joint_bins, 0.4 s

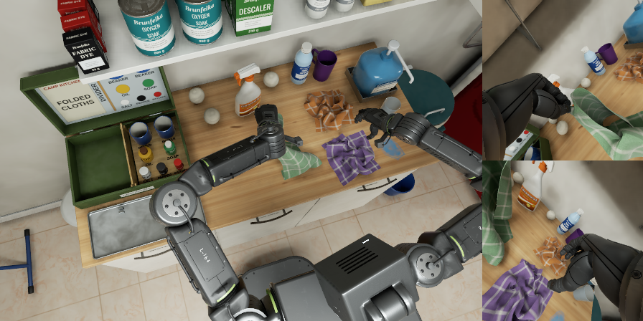R joints 99 82 -95 120 72 -59 35, 492 -329 1113, 4 1 -100, 99 14 4, 53, tips 13 7 105, 18 72 106, 3 72 105, -11 73 102, -24 74 92. L joints 113 21 -108 101 56 -58 81, 583 -28 1171, 25 -8 -96, -93 26 -26, 0, tips 13 -34 104, 18 -43 106, 4 -35 104, -10 -38 102, -23 -40 92. Torso joints 805. Base. Camera 141 207 2077, 35 -12 -93, -29 -96 1

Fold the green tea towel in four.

128 128 128 128 128 128 128 167 128 128 128 128 128 128 128 128 128 128 128 128 128 128 128 116 141 116 125 116 141 127 1 128 128 128 128 128 128 128 128 128 128 128 128 128 128 128 129 128 128 128
